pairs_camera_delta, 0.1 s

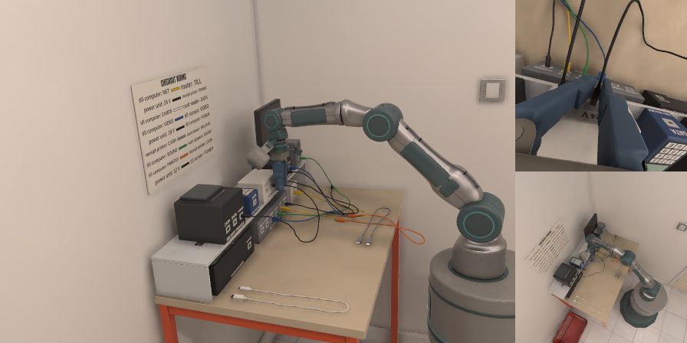R 82 56 1768, 7 96 26, -36 26 -90, 10. Base. Camera 1594, -8 -95 -31

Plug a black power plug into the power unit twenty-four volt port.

position x=-7 y=+0 z=+3 rotation rx=+0.1 ry=-0.3 rz=+0.2 grip=-10 | base forward=+0 left=+0 turn_left=+0.0
